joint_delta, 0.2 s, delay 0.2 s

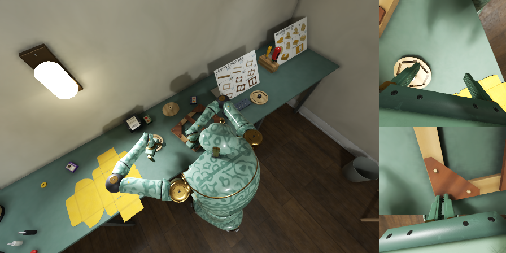R joints 105 13 -104 118 -122 92 64, 364 -8 824, -2 -1 -100, 24 -97 1, 8. L joints 127 56 -117 121 -109 92 -104, 450 253 898, -1 -1 -100, -68 73 0, 108. Torso joints 221. Base. Camera -109 214 1999, 47 -21 -86, -54 -84 -9

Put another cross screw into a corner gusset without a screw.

R494500494498493495502492 B500500500
